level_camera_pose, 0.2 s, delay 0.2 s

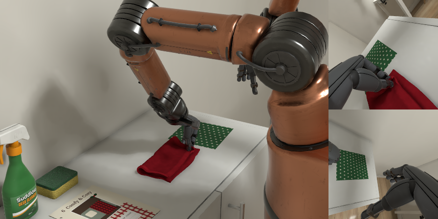R 220 526 1358, 0 100 0, -24 0 97, 81, tips 13 -10 103, 18 89 104, 3 90 105, -11 90 102. L 70 707 1354, 2 100 2, -54 3 -84, 0, tips 12 -31 106, 15 -42 105, 4 -42 106, -10 -38 102. Camera 726, 0 40 91, 100 0 0
R555632590500600500476500597081t500500500i500500500m500500500r500500500 L518677589502600502446503416000t500500500i500500500m500500500r500500500

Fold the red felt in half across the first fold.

L517677588502600502446503416001t503472488i501515494m500507496r500499500
